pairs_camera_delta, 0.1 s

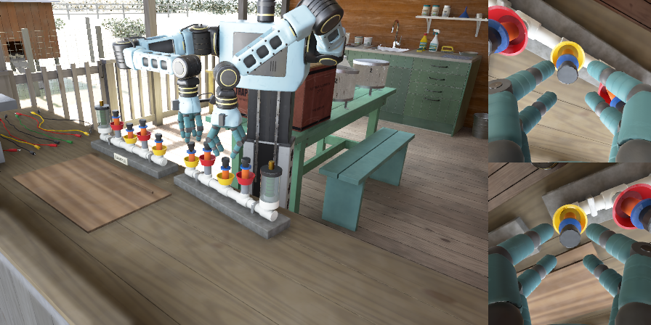R -173 -87 1208, -1 91 41, 40 38 -83, 30, tips 19 -23 131, 19 24 130, -19 23 130, -19 -22 131. L -52 -35 1093, -2 91 42, 96 14 -25, 30, tips 19 25 131, 19 -22 131, -19 -22 131, -19 25 131. Base. Camera 1465, 3 -92 -40

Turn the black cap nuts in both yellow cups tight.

R: position x=-1 y=+18 z=+7 rotation rx=+2.0 ry=-10.5 rz=-7.4 grip=-9 thumb thumb_x=+0 thumb_y=+4 thumb_z=+0 index index_x=+0 index_y=-4 index_z=+0 middle middle_x=+0 middle_y=-3 middle_z=+0 ring ring_x=+0 ring_y=+3 ring_z=+0 | L: position x=-2 y=+18 z=+8 rotation rx=+3.4 ry=-16.2 rz=-7.4 grip=-7 thumb thumb_x=+0 thumb_y=-5 thumb_z=+0 index index_x=+0 index_y=+3 index_z=+0 middle middle_x=+0 middle_y=+3 middle_z=+0 ring ring_x=+0 ring_y=-6 ring_z=+0 | base forward=+0 left=+0 turn_left=+0.0
